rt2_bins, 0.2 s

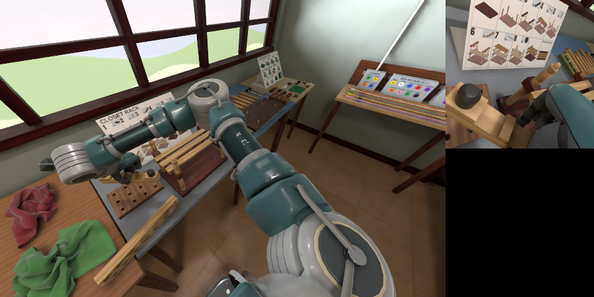R 572 -26 218, 0 1 -100, 75 -67 0, 15, tips 15 25 124, 15 65 125, 6 45 62, -10 42 56, -22 42 51. Base. Camera 115 -57 668, 53 -48 -70, -67 -74 0

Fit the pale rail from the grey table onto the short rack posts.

0 132 114 149 128 129 100 255 128 128 128 128 128 128 128 128 128 128 128 128 128 128 128 128 128 128
